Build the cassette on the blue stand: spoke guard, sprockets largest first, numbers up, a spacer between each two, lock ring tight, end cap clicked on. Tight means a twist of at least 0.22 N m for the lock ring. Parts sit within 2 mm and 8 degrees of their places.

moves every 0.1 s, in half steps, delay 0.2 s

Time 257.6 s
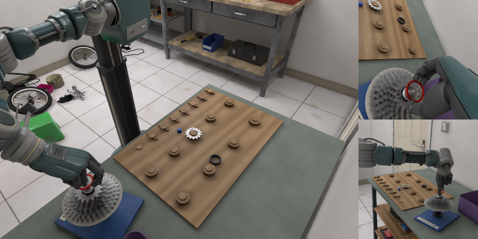C542 R436626336500600497599500510037t515521624i524573625m506573625r490543556l478542551e372569402

R500514504
R500508504
hold
hold
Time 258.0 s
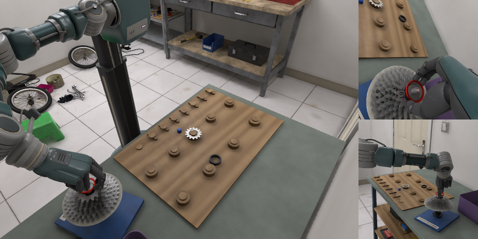C542 R437629336500600497599500510037t515521624i524573625m506573625r490543556l478542551e373569401

hold
hold
hold
R498498505
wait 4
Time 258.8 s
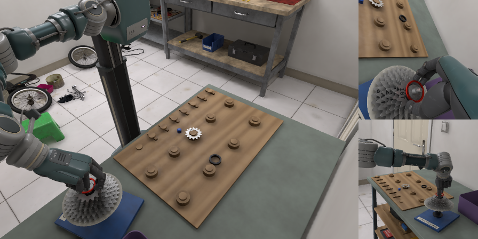C542 R436629336500600497599500510037t515521624i524573625m506573625r490543556l478542551e372569402

R501500502
R501502502
R501504502
R499506503
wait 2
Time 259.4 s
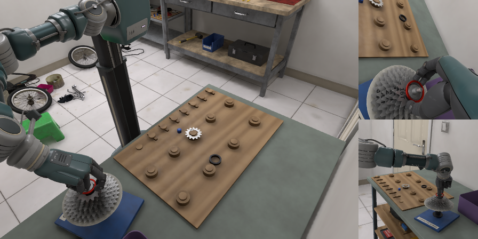C542 R437630336500600497599500510037t515521624i524573625m506573625r490543556l478542551e373569401

hold
Rt500505499i500498500m500498500
Rt500501500i500499500m500499500
Rt500499500i500501500m500501500
Rt500498500i500502500m500502500
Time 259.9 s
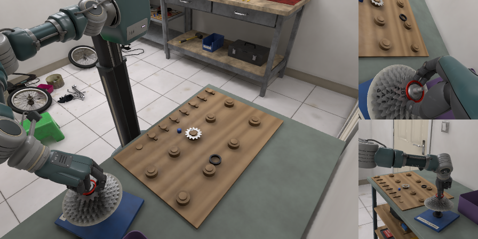C542 R437631335500600497599500510038t515521624i524573625m506573625r490543556l478542551e373569401

Rt500498500i500503500m500503500
Rt500497500i500503500m500503500
Rt500495500i500503500m500503500r500499504l500500502
Rt500496500l500499503
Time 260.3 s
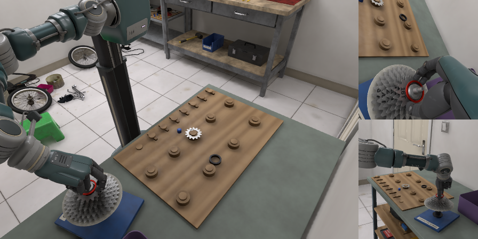C542 R437631335500600497599500510042t515519624i524576625m506576625r490543556l478542551e373569401

Rt500498500m500502500r500498507l501498506
Ri500501500
Rr500500503l500500503
Rr500500502l500500502
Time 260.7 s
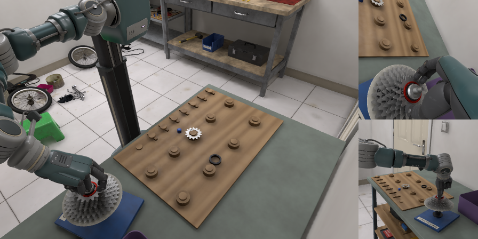C542 R437631335500600497599500510049t515514624i524578625m506578625r490542559l478541553e373569401

Rr500500502l500500502
hold
Rr500500502
R501484506t500495500i500506500m500505500l500499501
R504460509t500489500i500511500m500511500
R518444523t500487500i500512500m500512500
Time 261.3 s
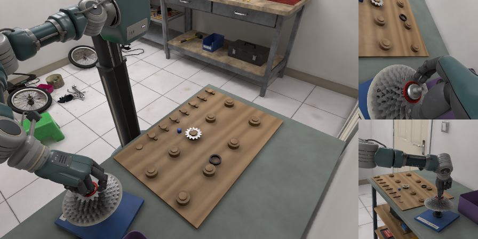C542 R437631335500600497599500510050t515514624i524579625m506579625r490541565l478540559e373569401

R538442546
R556458566500502500500
R568482576
R574504580503502501500
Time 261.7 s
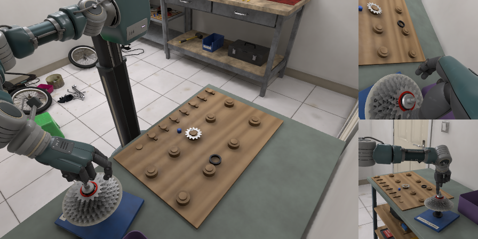C542 R441621340500600497599500510075t515502625i524591625m506592625r490541566l478539560e371567403

R576516579502502499500
R573524578502502499500
R570532577502504499500
R569538575
